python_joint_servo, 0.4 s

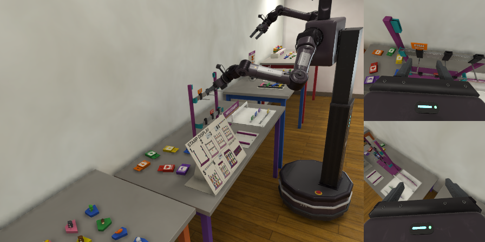R joints 116 60 -94 90 -59 23 83, 627 -221 583, 51 54 -66, 75 -66 4, 110. L joints -15 51 37 95 -49 -25 59, 534 596 353, 80 19 -57, 19 -98 -6, 64. Torso joints 847. Base. Camera -367 1824 800, 64 -66 -39, -75 -65 -11
right.servo_j([2.022, 1.050, -1.633, 1.563, -1.035, 0.400, 1.456])
right.gripper.move(0.110)
left.servo_j([-0.255, 0.897, 0.648, 1.666, -0.849, -0.440, 1.032])
left.gripper.move(0.064)
torso.move(0.847)
base.move(0.000, 0.000, 0.000)

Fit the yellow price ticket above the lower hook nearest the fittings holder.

right.servo_j([2.021, 1.046, -1.634, 1.559, -1.034, 0.399, 1.456])
left.servo_j([-0.462, 0.685, 0.552, 2.028, -0.495, -0.757, 0.924])
base.move(0.000, 0.000, 0.001)
